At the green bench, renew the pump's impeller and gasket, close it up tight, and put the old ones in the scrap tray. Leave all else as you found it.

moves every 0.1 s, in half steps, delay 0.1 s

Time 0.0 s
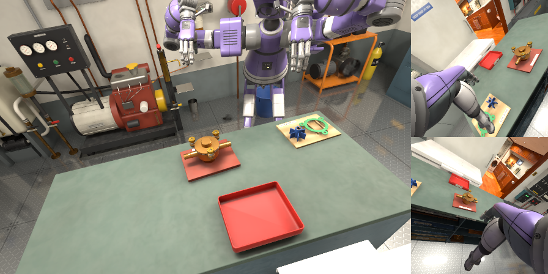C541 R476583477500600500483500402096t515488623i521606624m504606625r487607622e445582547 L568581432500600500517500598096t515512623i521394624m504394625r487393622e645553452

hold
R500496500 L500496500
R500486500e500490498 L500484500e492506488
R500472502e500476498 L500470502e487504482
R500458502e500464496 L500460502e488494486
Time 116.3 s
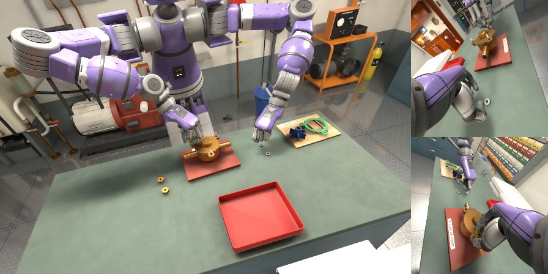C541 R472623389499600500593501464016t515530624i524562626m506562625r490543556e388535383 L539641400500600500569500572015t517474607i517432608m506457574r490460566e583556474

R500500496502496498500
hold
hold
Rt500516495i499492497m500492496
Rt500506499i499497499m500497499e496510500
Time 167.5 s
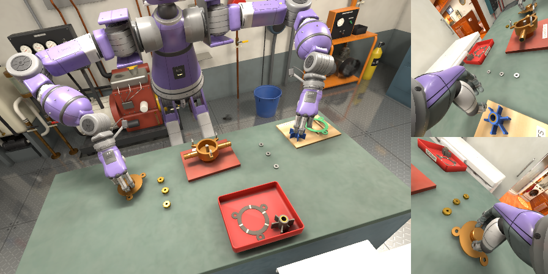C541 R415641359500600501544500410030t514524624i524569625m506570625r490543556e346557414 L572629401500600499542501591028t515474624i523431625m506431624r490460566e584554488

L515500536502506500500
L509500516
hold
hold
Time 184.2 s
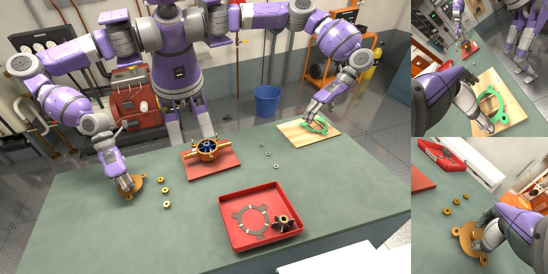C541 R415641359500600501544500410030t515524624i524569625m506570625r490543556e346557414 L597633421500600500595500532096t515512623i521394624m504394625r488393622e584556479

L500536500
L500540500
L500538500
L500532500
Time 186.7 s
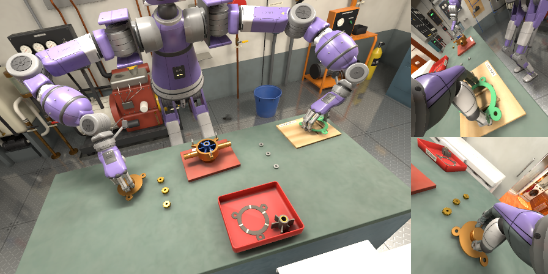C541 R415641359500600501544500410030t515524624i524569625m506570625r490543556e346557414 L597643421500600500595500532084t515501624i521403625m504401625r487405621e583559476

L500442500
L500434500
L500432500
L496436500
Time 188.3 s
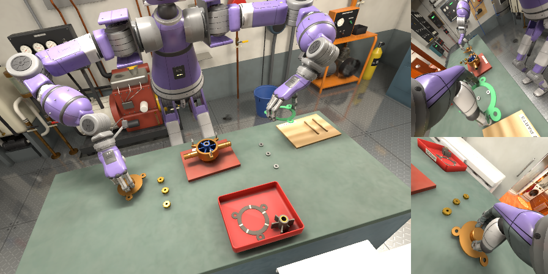C541 R415641359500600501544500410030t515524624i524569625m506570625r490543556e346557414 L554617408500600500595499532084t515501624i521403625m504401625r487405621e584553483

L393500468
L393500468
L393500468e487492424
L395500468e483486421
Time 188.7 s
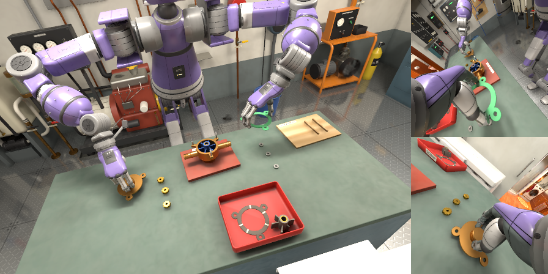C541 R415641359500600501544500410030t515524624i524569625m506570625r490543556e346557414 L531617401500600500595500532084t515501624i521403625m504401625r487405621e583551471

L395500468e475486413
L397500467e471488415
L395500468e463486411
L397502469e455488411
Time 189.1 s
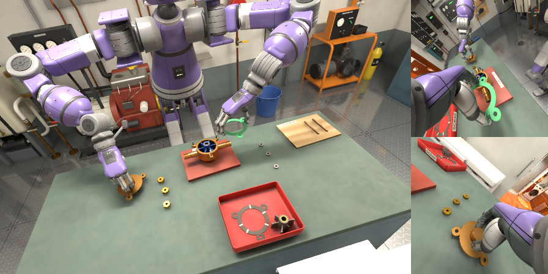C541 R415641359500600501544500410030t515524624i524569625m506570625r490543556e346557414 L508617394500600500595500532084t515501624i521403625m504401625r487405621e578548453

L405504471500500500500e451490418
L425510477e456496433
L449514484e468502455
L474514493e485504478
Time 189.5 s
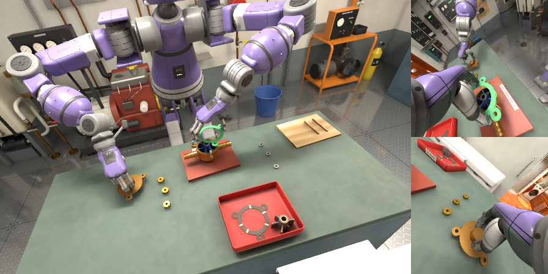C541 R415641359500600501544501410030t515524624i524569625m506570625r490543556e346557414 L488618388500600501595499532084t515501624i521403625m504401625r487405621e568546436

L490510498
hold
L500504500
hold
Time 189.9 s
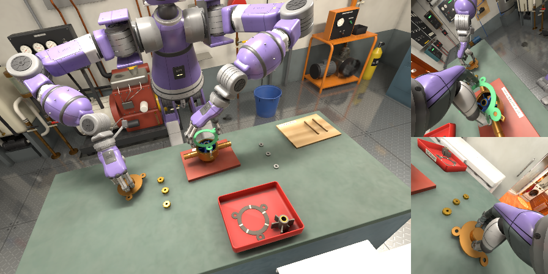C541 R415641359500600501544500410030t515524624i524569625m506570625r490543556e346557414 L485620387500600500595500532084t515501624i521403625m504401625r487405621e565547432

hold
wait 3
L502502500500498500500
L504504500
L504508500500498500500
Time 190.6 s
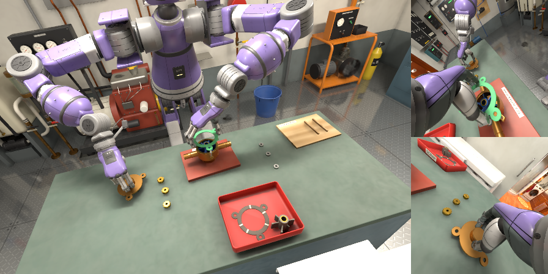C541 R415641359500600501544500410030t515524624i524569625m506570625r490543556e346557414 L485621387500600500595500533084t515501624i521403625m504401625r487405621e566547432

L502512500502498500500
L500514500
L500516500
L500516500
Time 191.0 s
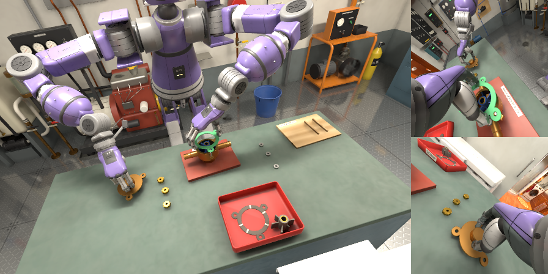C541 R415641359500600501544500410030t515524624i524569625m506570625r490543556e346557414 L485623387500600501594500534084t515501624i521403625m504401625r487405621e565549432

L500518502
L500520502
L500520500i499506501r501503501
L500516500
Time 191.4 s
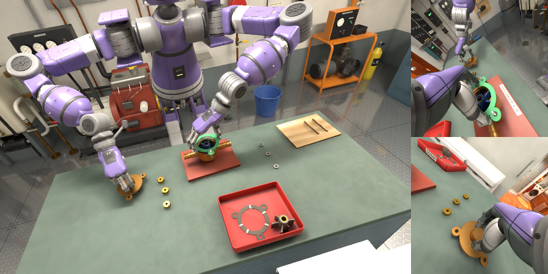C541 R415641359500600501544500410030t515524624i524569625m506570625r490543556e346557414 L485627387500600501594499534084t515501624i521403625m504401625r487405621e565551432

L500512500
Lr500501500
hold
hold
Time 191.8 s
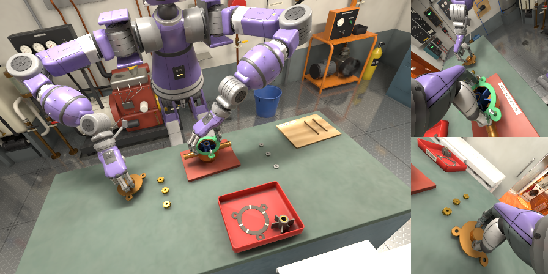C541 R415641359500600501544500410030t515524624i524569625m506570625r490543556e346557414 L485630387500600501594500533084t515501624i521403625m504401625r488404622e565552431

Lt500495501i500503501m500501500r500501500
R500498500500498500500 L500500500500498500500t500501500i500501500m500501500
Li500499500m500499500r500499500
R500496500500500500500 L500498500t500501500i500498500m500498500r500498500
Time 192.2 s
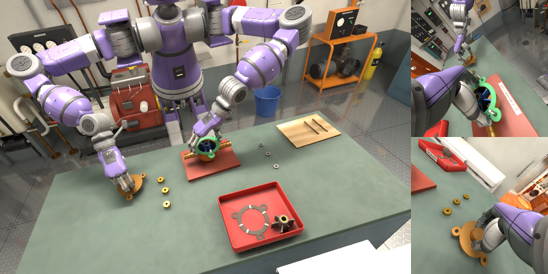C541 R415641359500600501545500411030t515524624i524569625m506570625r490543556e346557414 L485630387500600501594500534086t514503624i521402625m504401625r488404622e565552431

R500494500 L500488500t500501500i500497500m500497500r500497500
R500486500 L502476502t500503500i500497500m500497500r500497500e502482504
R500470502 L506458502t500509499i500493499m500495500r500492500e508472512
R500450502 L514446502498498500500t501508499i500495499e513470520
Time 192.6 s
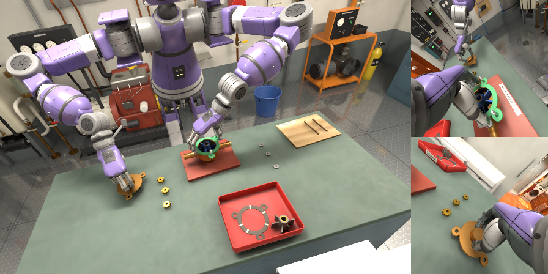C541 R415638359500600501545500410030t515524624i524569625m506570625r490543556e345556416 L486624387500600501594500534095t514507624i521397625m504397625r488400622e565549432

R500432500 L534448501500492500500m500497500r500494500e523476533
R502418500 L558458500500486500500e534482549
R510418504 L580476499500482500500e542492565
R522424509 L594490501500478500500e542502573
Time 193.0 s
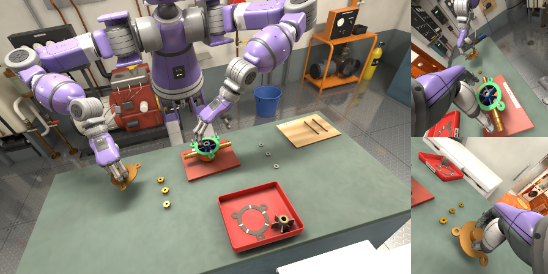C541 R416622360500600501545500410030t515524624i524569625m506570625r490543556e343554420 L497616387500600500590500543096t515512623i521394624m504394625r487394622e572545442

R545444516 L600498501500476500500e539506575
R567464526 L606502500500476500500e532508573
R585482533500498502500 L604500498500476500500
R597494537 L604502498500476498500
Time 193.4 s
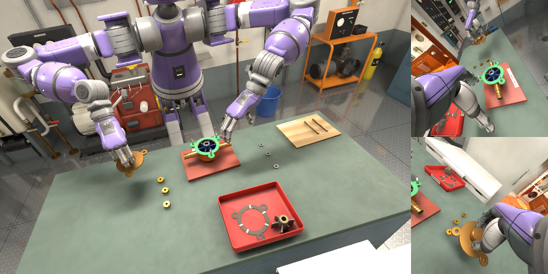C541 R429614365500600501545501411030t515524624i524569625m506570625r490543556e348551412 L519615387499600500581500558096t515512623i521394624m504394625r487393622e580547458

R603500541500498500500e571486412 L600504501500476498500
R605498540500496498500e583486413 L592510499500478500500
R605496540e599488415 L576530499500482500500
R605498542 L554550500500488500500
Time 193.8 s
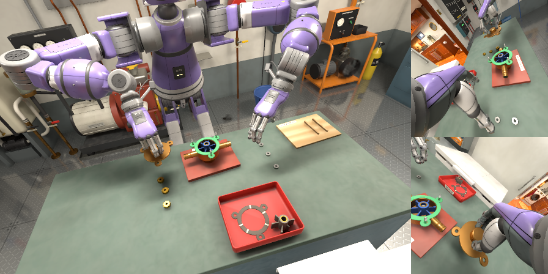C541 R448614372500600500547500412030t515524624i524569625m506570625r490543556e359549398 L537617387499600500572500569096t515512623i521394624m504394625r487393622e582549467

R603500541500498500500 L528564501500494498500e500514498
R601498539 L510566500e498516488
R599500539500496500500 L502554500e498512486
R593502537 L500536502500500500500
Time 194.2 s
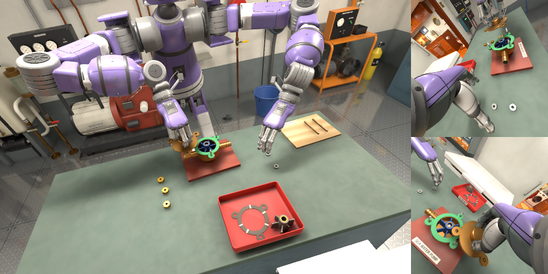C541 R470614380500600500548500412030t515524624i524569625m506570625r490543556e384548382 L542630387500600500569500572096t515512623i521394624m504394625r487394622e582553467

R575506529500498498500 L500514500
R553508522
R528508511
R512506504 L498500500
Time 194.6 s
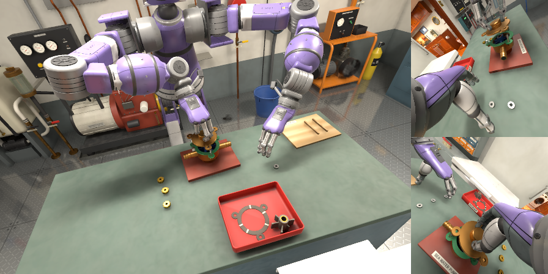C541 R485616386500600500549500413030t515524624i524569625m506570625r490543556e404551377 L543633387500600500569500572096t515512623i521394624m504394625r487394622e582554466

R502504502
hold
hold
hold
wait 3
